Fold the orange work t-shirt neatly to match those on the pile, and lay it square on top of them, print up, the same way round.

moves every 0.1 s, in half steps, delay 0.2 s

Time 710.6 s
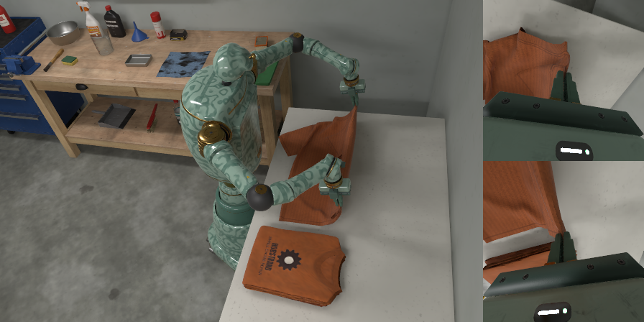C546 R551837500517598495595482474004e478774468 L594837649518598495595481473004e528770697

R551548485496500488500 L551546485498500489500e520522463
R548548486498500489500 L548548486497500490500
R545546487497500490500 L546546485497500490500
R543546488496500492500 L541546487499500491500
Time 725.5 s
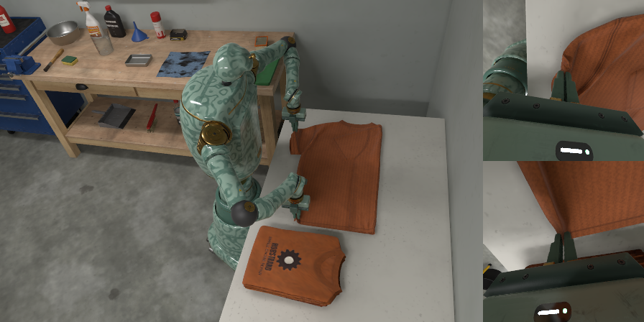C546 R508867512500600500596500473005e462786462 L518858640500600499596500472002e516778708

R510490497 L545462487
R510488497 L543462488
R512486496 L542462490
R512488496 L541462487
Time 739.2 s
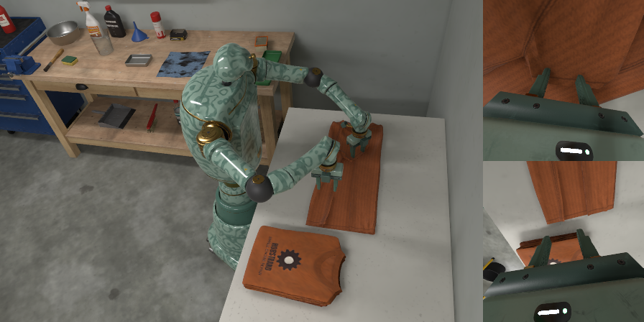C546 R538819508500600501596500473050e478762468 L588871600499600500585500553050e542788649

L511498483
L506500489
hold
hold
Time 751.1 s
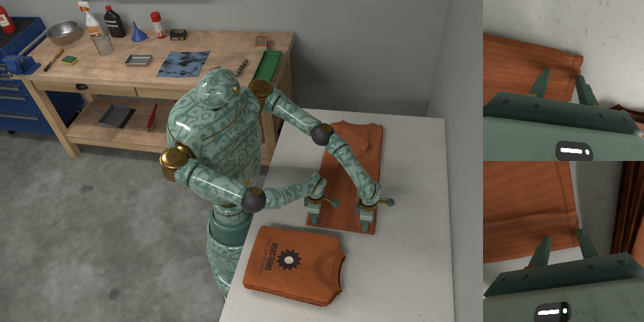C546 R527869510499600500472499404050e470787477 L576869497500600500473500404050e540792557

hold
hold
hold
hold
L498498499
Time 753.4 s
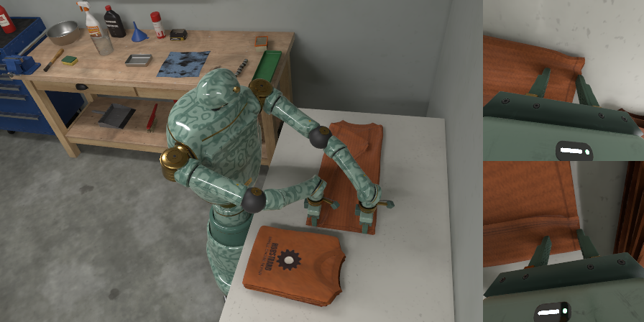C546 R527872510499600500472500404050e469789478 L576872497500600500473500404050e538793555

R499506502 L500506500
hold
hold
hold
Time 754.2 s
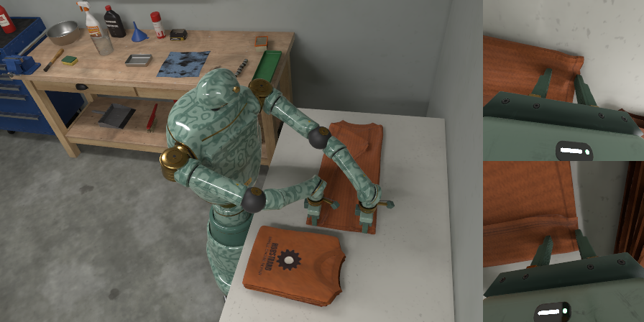C546 R527872510500600500472500404041e470789478 L576872497500600499473499404041e538794554

L502504507
R500504506500500500496 L502504507500500500495
R500504506 L502504507
R502506507502500501494 L502504507500500500495
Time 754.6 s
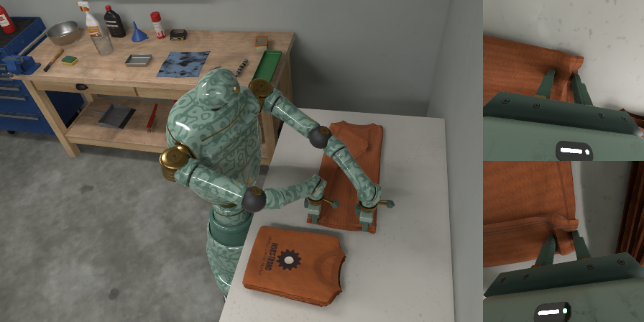C546 R528872511500600499472499404030e470789479 L576872498500600500473500404030e538794555

L502504507
R500504506502500501495 L502504507500500500494
R502504507
R502506507500500500494 L502504507502500501495
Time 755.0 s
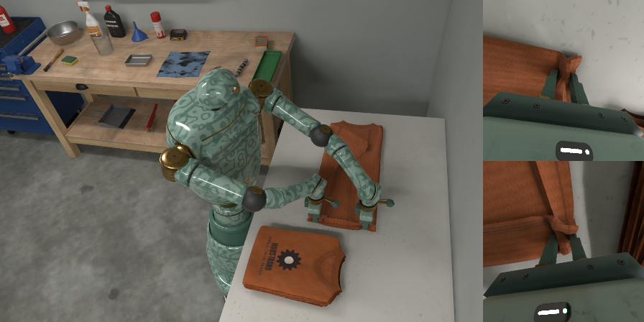C546 R528872512500600500473500404020e470789480 L577872499500600499473499404019e540794557

R500506506
R500504506500500500495 L500504506501502498495
R500504506 L502504507
R500506506502500501496 L502504507500500500497
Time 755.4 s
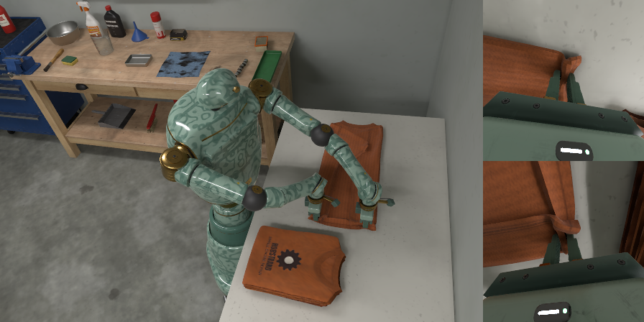C546 R528872513500600500473500404011e470789480 L577872500500600500473500404011e540794558

R500506506 L502504507
R500504506 L502504507
R499504508500500500500 L502504507
R500506506 L502504507
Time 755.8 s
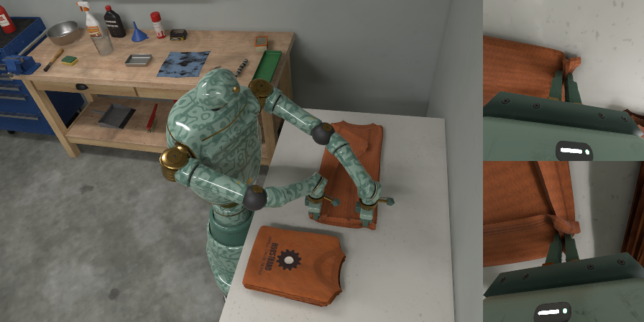C546 R529872514500600500473500404008e471790481 L577872501500600499472500404008e542794560

R500504504
hold
hold
hold
R499492502 L499492502e506488502
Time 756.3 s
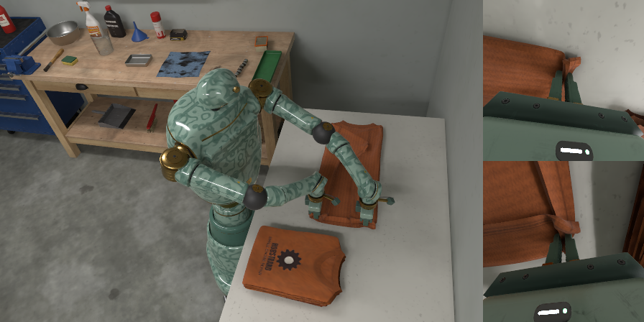C546 R529872514500600500473500404008e471790482 L578872501500600499472500404008e542794561

R499480502 L497478501e514482507
R497468501 L499466497
R496460499 L497460497
R497454497 L498452495
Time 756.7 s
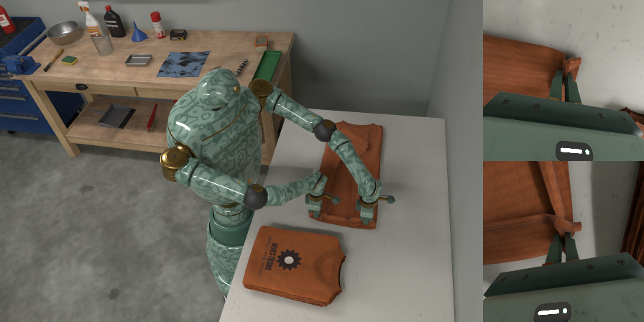C546 R529870515500600500473500404008e471788481 L577869502500600500472500404007e544792562

R499450497 L496452492
R498448495 L497448490
R496448492e502460484 L495446490
R495446490 L495444485
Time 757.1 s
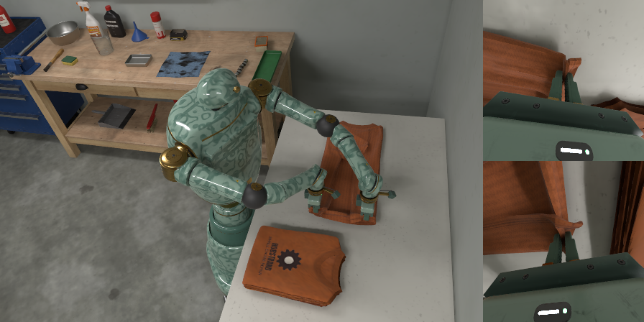C546 R529859514500600500473500404008e471782477 L577860500500600500472500404007e546787564

R495444485 L494444483
R492444480 L492444480
R493446478 L492446482
R493446478 L494446483
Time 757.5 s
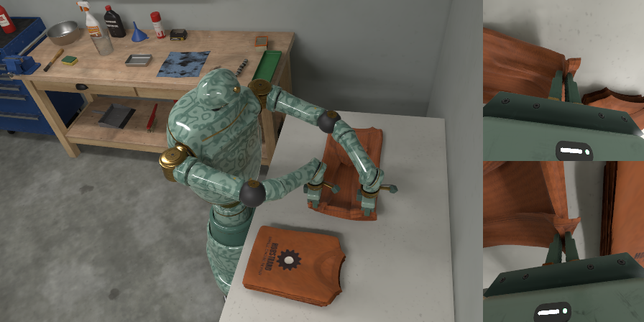C546 R528848511500600500473500404008e470774473 L576848497500600500472500404007e548782563

R492448480 L494448481
R492452480 L492450480
R494454481 L492452480
R494456483 L494458483e491470479
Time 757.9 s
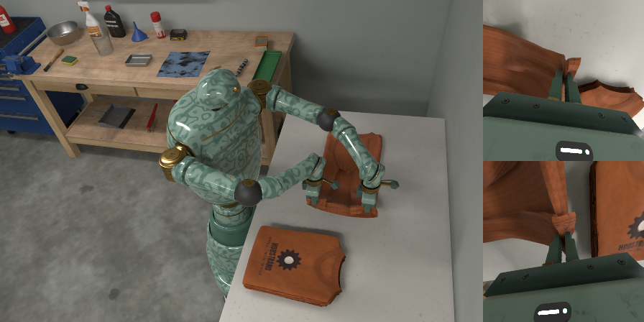C546 R526836507500600500472500404008e468766468 L575836493500600500472500404007e547776560

R493462485 L496460483
R495466485 L495466485
R496472488 L494472487
R498484493
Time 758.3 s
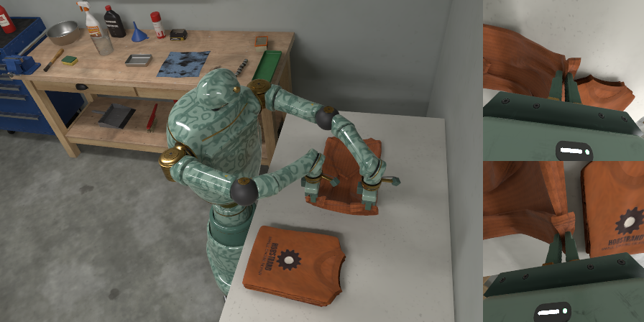C546 R525828503500600500473500404008e466760464 L574827489500600500472500404007e545770556

L499494497
hold
L499498502
hold
R497498501
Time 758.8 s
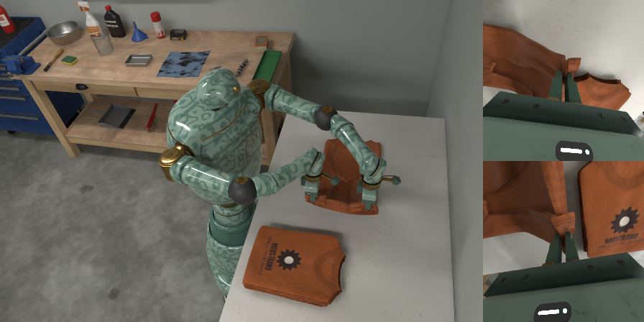C546 R525825502500600500473500404008e465758463 L573825487500600500472500404007e544769554

hold
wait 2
R498498499 L497500501
hold
hold
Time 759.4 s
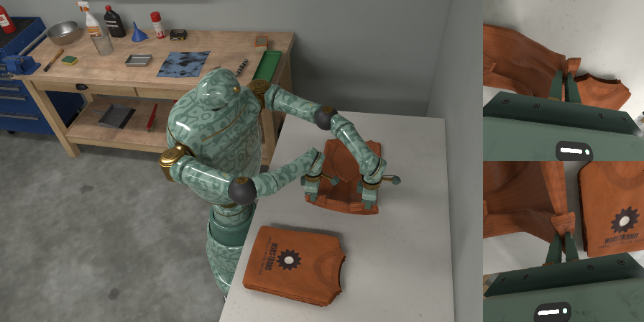C546 R525825502500600500472500404008e465758463 L573825487500600500472500404007e544769554

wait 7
B499503500
B496509500
B492516500
R500498506 B489523500
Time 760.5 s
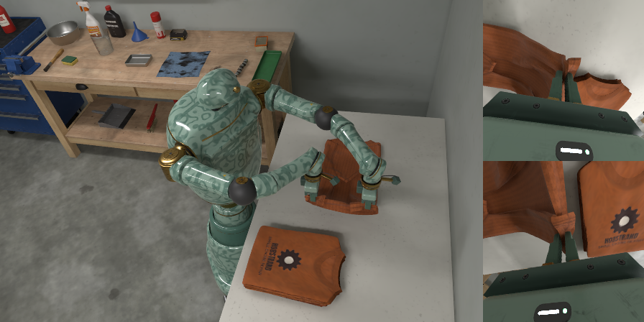C546 R525825502500600500472500404008e465758464 L573825488500600500472500404007e544769554

B486529500
B484534500
B482537500
B480541500
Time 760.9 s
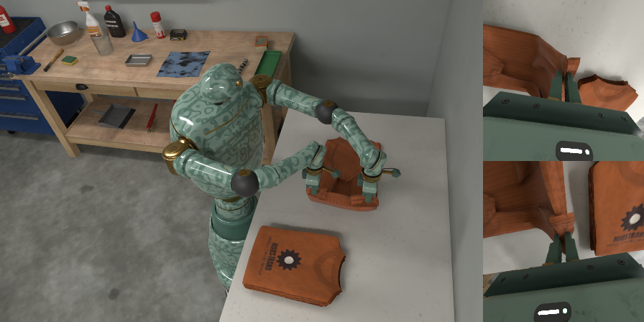C546 R528825512500600500472500404008e468758474 L576825498500600500472500404007e547769564

B479544500
B478546500
B478546500
B479545500
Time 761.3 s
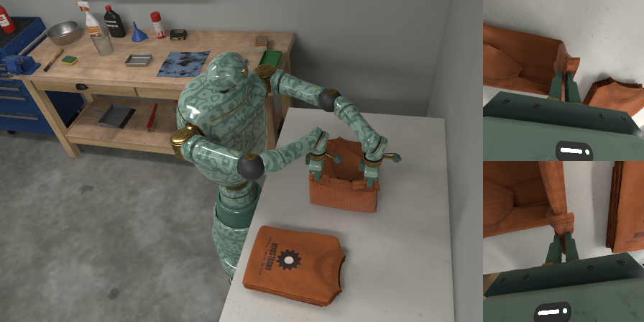C546 R533825530500600500472500404008e473758492 L581825516500600500472500404007e552769583

B480543500
B481540500
B483536500
B485531500
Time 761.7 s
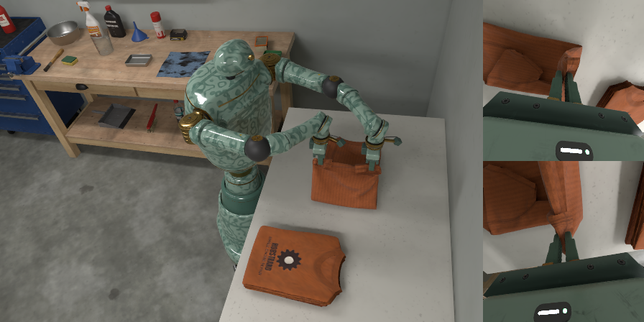C546 R539825551500600500472500404008e478758513 L587825537500600500472500404007e558769604

B488525500
B491519500
B494512500
hold
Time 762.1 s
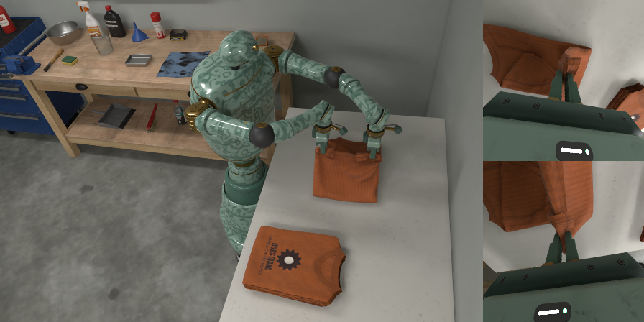C546 R543825566500600500472500404008e482758527 L591825552500600499472499404007e562769618

hold
hold
hold
hold
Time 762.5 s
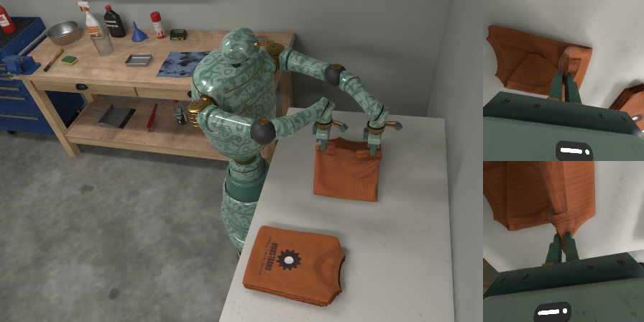C546 R543825569500600500472500404008e483758531 L592825555500600500472500404007e563769622

hold
hold
hold
hold
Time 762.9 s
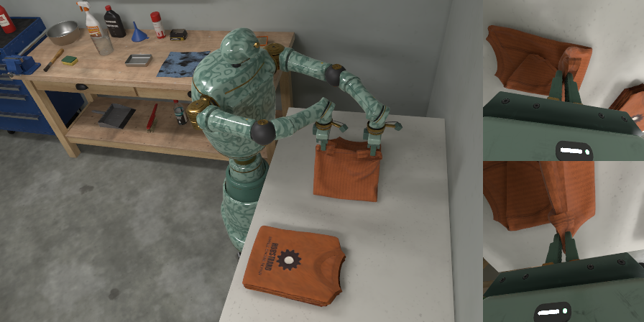C546 R543825569500600500473500404008e483758531 L592825555500600500472500404007e563769621

hold
hold
hold
R503506510 L503504510
R506512519503500499500 L506512519503500499500
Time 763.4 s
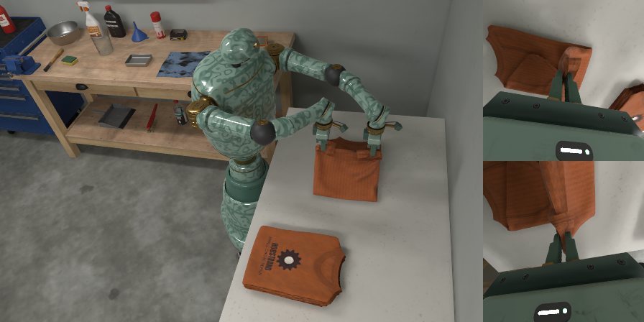C546 R543825569500600500472500404008e483758531 L592825555500600500472500404007e563769621

R508516524504500500500 L507518526
R509518527505500498500 L509518527503500499500
R510522531505500498500 L510520529503500499500
R510524531505500498500 L509524533504500500500
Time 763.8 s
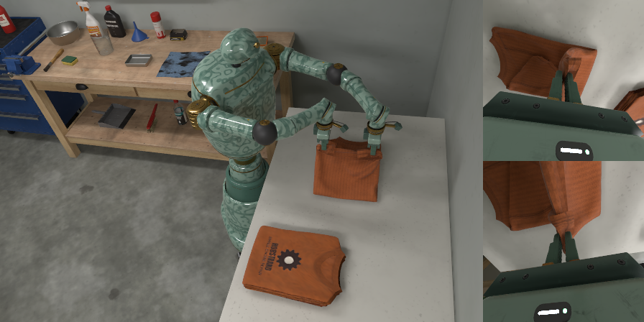C546 R545828573500600502472502404008e485760532 L593828559500600501472501404007e565770625

R511526534505500498500 L510526536
R510528536505500498500 L510528536504500500500
R512530536505500498500 L511528538504500500500
R511530538507500498500 L511530538504500500500
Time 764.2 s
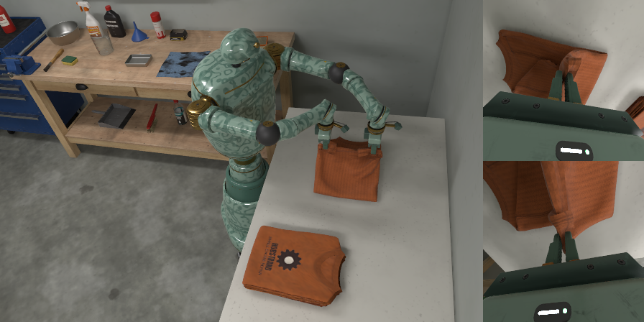C546 R547833580502600506472506404008e487764536 L596833566501600504472504404007e568773630

R511532538507500498500 L511532538505500498500
R511534538506500496500 L511534538
R511534540506500496500 L511536538504500500500
R511534538507500498500 L511534538504500500500
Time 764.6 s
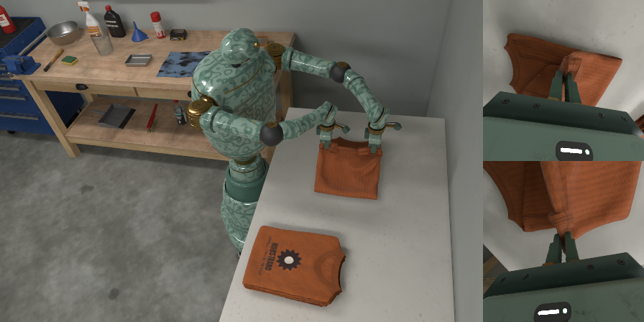C546 R550840588503599510472511404008e490770541 L598840574502600507472507404007e570776636

R511536538507500498500 L511536538505500498500
R509536538505500498500 L511536538
R508536537505500498500 L509536538503500499500
R508536535506500496500 L508536535504500500500e504510518
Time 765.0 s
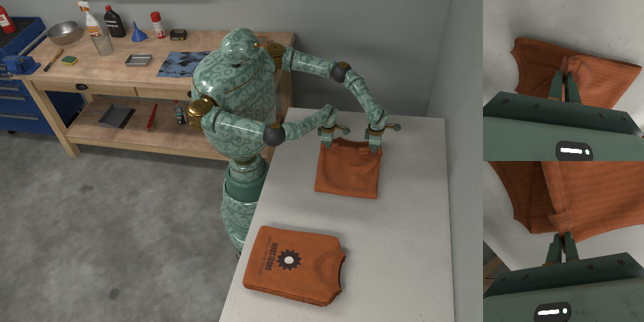C546 R552848596504599515473515405008e492777547 L601848582503599510472511404007e572780642

R509536533508500496500 L507536533505500498500
R509536529 L507534528
R507534526505500498500 L507534526503500499500
R506532524505500498500 L506534524504500500500
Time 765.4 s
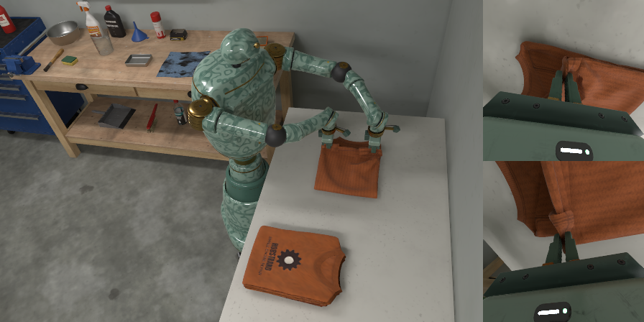C546 R554857603505598519473520406008e493784553 L603856589504599513473514405007e573783646

R505530521505500498500 L506532519504500500500
R504530518505500498500 L504528517503500499500
R504526517505500498500 L503526516503500499500
R503522514 L503522514503500499500
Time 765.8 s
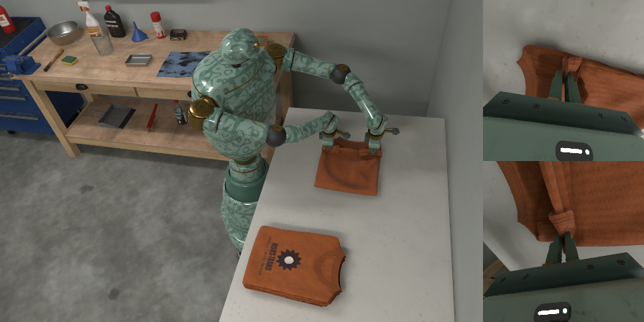C546 R556864608506597522473523407008e493790559 L604864594504599515473516405007e572787648

R501512509503500499500 L502512507
hold
R498500499
hold
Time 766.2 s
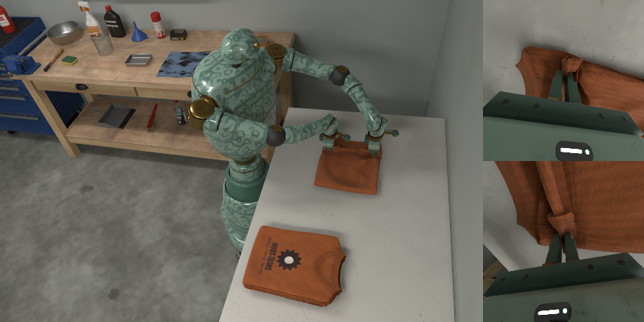C546 R556868610507597525473526407008e492793563 L605868596505598517473517405007e572789648

hold
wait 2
R499498502502500501504 L499498502500500500505
R500496504503500499516 L500498504500500500517
R500496506503500499500 L500496504
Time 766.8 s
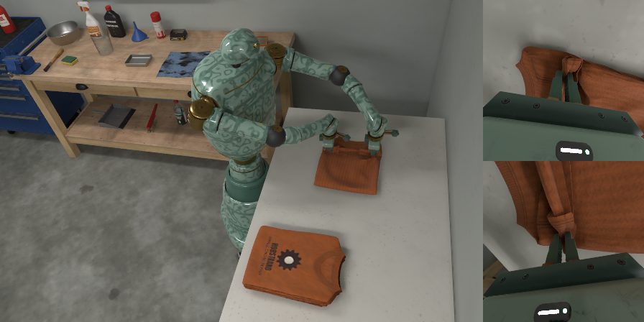C546 R556868610507597525474526407008e492793563 L605868596505598517473517405007e572789648

R500496504504500500528 L499494504500500500512
R500496504504500500500 L500494504
R501496503503500497512 L501496503500500500512
R501496503503500497500 L501496503
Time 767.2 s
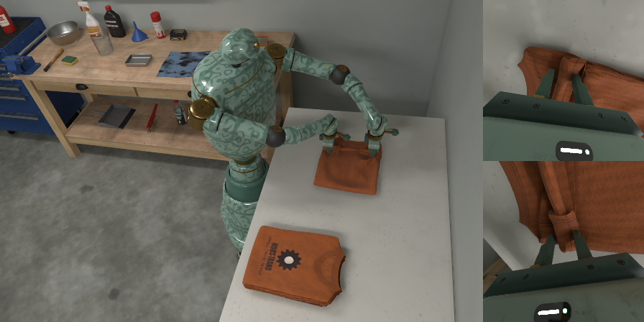C546 R557867611507596528474528408036e492793562 L605867597505598517473517405036e572789649

R501496503504500500512 L500494504500500500512
R500496504504500500500
R500496504 L500496504
R499496502503500499500
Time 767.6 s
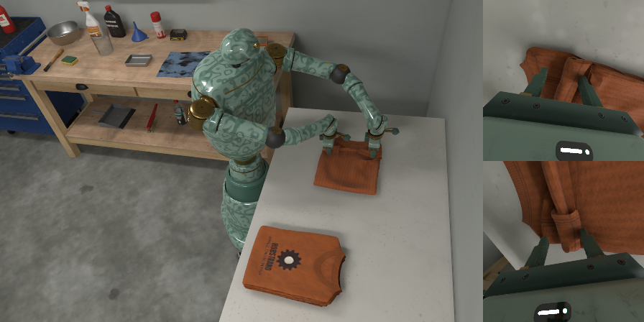C546 R557866612508595530474531409060e492794561 L605866598505598517473517405060e572788650

hold
hold
hold
hold
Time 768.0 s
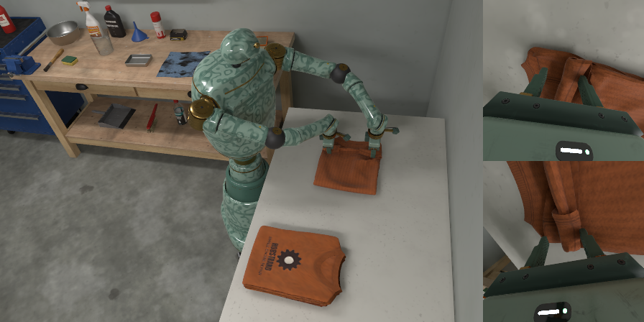C546 R557866612509594532474533409060e491794561 L605866598504598517473517405060e573788651

R498496499 L496492494503500497500
R498494495503500499500 L494488487508500496500
R497494490505500498500 L496488483510500497500
R495496490505500498500 L496492483510500497500
R495498490507500498500 L494502483510500497500
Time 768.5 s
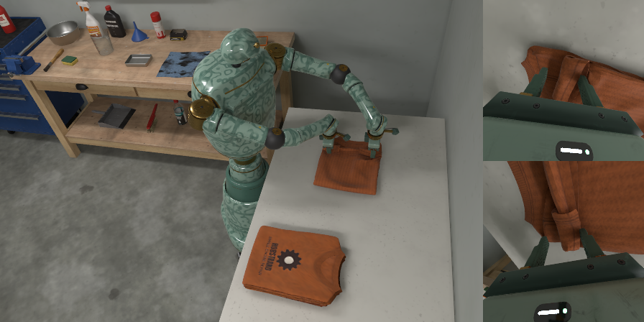C546 R557865611509594533474534410060e491794559 L605864597506598520473521406060e572787649

R496500492507500498500 L492510482510500497500
R498502493509500499500 L493510485510500497500
R499500497509500499500 L498506495510500497500
R502500507508500496500 L502502507508500496500
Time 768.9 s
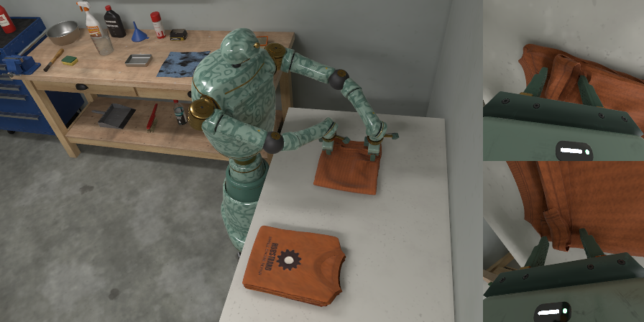C546 R556865609511592537475539411060e490795555 L603865593508596527473528408060e569788640

R503498516508500496500 L504500518505500498500
R504496523507500498500 L509498529505500498500
R507496528507500498500 L511498534505500498500
R509498529508500496500 L510498536505500498500
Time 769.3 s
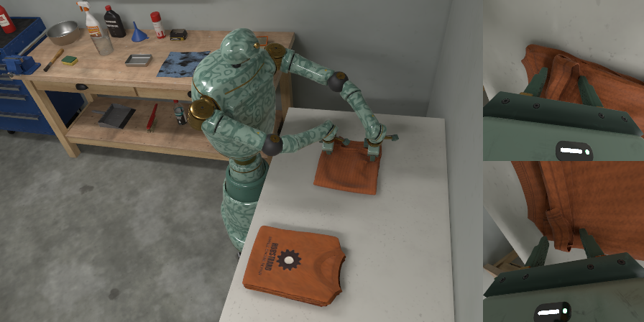C546 R557865611512590543476545414060e489797554 L604866595509594532474534409060e568789637

R507496526508500496500 L508498535504500500500
R507496526510502497500e501500513 L509498533504500500500
R505496525511502498500 L508498531504500500500
R506496524512500496500 L507498528
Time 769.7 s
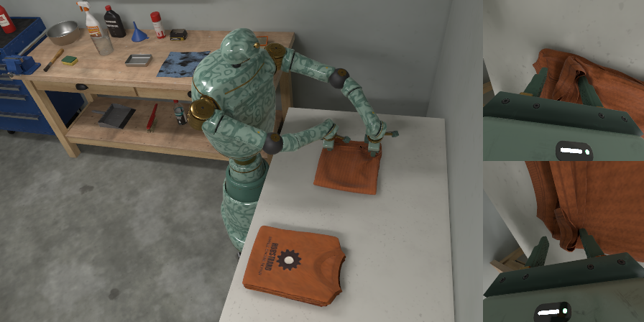C546 R558864617514587548476550417060e489798558 L606866602510593536474537411060e570789643

R507496522512500496500 L507498526503500499500
R505494521512500496500 L507496526503500499500
R505494521512500496500 L506496524504500500500
R506494519512500496500 L506496524
